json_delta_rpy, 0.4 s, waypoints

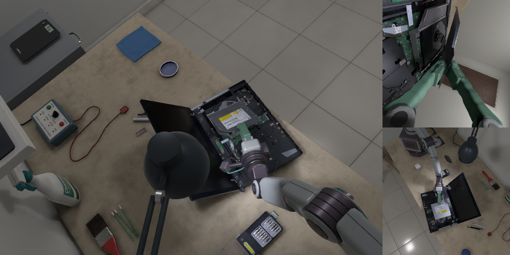R 357 -544 834, 20 -92 -34, 7 -34 94, 0. Camera 372 -196 1590, 17 -42 -89, -98 -3 -17

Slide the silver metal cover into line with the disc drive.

{"arm": {"position": {"x": -1.9, "y": 3.7, "z": -25.0}}}
